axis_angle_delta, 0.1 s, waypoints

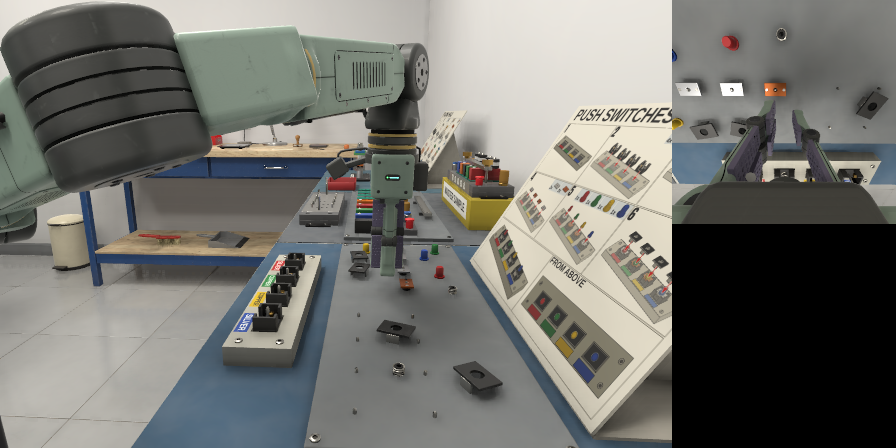R 723 -9 50, -1 0 -100, -27 -96 0, 22. Base. Camera 541 -551 246, 19 95 -25, 98 -20 0

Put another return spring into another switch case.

position: 6.9 -1.8 -1.2; rotation: -0.34 -0.94 -0.02 0.7
base: 0.0 0.0 0.0
